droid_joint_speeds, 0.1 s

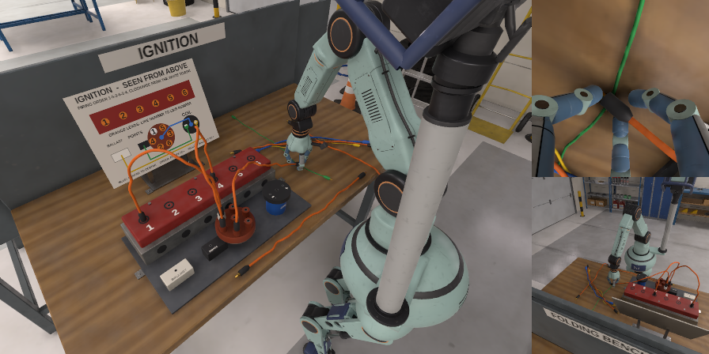R joints 22 28 119 1 25 -99, 371 -175 859, -1 -5 -100, 24 97 -5, 29, tips 0 -30 147, 16 9 147, -17 10 147. Torso joints 275. Base. Camera -45 595 1621, 43 -58 -69, -80 -60 1

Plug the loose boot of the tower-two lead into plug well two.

[0.00, 0.00, 0.00, 0.00, 0.00, 0.00, 0.83, 0.000, 0.000, 0.000, 0.000, 0.000, 0.000, 0.000, 0.000, 0.000, 0.000, 0.000, 0.000, 0.00]
